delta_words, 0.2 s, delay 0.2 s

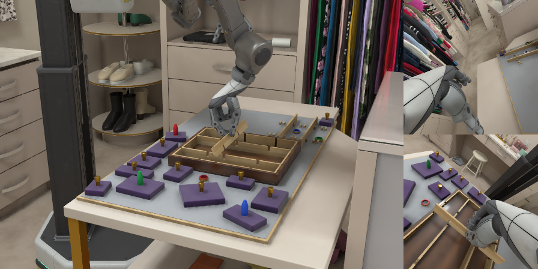R 77 478 1281, 23 97 -11, -92 25 30, 0, tips 18 47 132, 24 62 135, 7 60 134, -11 43 71. L 109 321 1820, 0 100 0, -100 0 0, 104, tips 9 10 133, 25 -112 135, 6 -113 135, -11 -113 131. Base. Camera 563, 0 35 94, 100 0 0

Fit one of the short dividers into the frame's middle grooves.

R left 1 down 4 near 2 tipaway 0t506528484i498486494m498487492r500500501 L right 0 B500500500
